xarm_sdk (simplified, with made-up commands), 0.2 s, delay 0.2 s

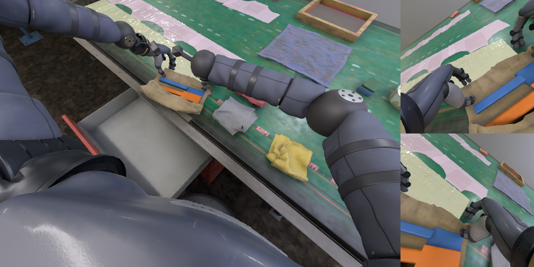R 563 175 865, 5 15 -99, 98 -18 2, 32, tips 14 24 124, 24 71 125, 6 70 125, -10 40 66, -21 39 60. L 574 361 866, 0 -14 -99, -98 18 -2, 35, tips 15 -22 125, 24 -72 125, 6 -72 125, -10 -40 66, -21 -39 60. Base. Head 22 62. Camera 109 24 1348, 44 18 -88, 38 -93 0
right.set_servo_cartesian([562.5, 174.8, 865.5, 178.6, -9.0, 79.8])
right.set_gripper_position(283)
right.move_thumb(14.3, 23.6, 124.4)
right.move_index(23.7, 70.7, 125.4)
right.move_middle(6.4, 70.3, 125.0)
right.move_ring(-10.1, 40.4, 66.4)
right.move_little(-21.2, 39.0, 59.7)
left.set_servo_cartesian([573.6, 360.9, 865.8, -178.7, -8.0, -100.6])
left.set_gripper_position(310)
left.move_thumb(14.5, -21.7, 124.5)
left.move_index(23.6, -71.9, 125.1)
left.move_middle(6.2, -71.7, 125.4)
left.move_ring(-9.8, -40.3, 66.2)
left.move_little(-21.0, -39.0, 59.6)
base.move(0.0, 0.0, 0.0)
head.move(22.1, 62.0)

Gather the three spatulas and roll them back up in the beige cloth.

right.set_servo_cartesian([560.2, 175.9, 861.1, 178.7, -8.9, 79.8])
right.set_gripper_position(109)
right.move_thumb(15.4, 27.3, 124.2)
right.move_index(23.7, 64.7, 125.4)
right.move_middle(6.5, 66.2, 124.9)
right.move_ring(-10.1, 40.7, 66.0)
right.move_little(-20.9, 38.9, 59.7)
left.set_servo_cartesian([572.5, 361.6, 862.5, -178.9, -8.1, -100.6])
left.set_gripper_position(196)
left.move_thumb(15.6, -27.8, 124.4)
left.move_index(23.6, -65.2, 125.2)
left.move_middle(6.2, -66.7, 125.4)
left.move_ring(-9.9, -40.4, 66.0)
left.move_little(-20.8, -38.9, 59.5)
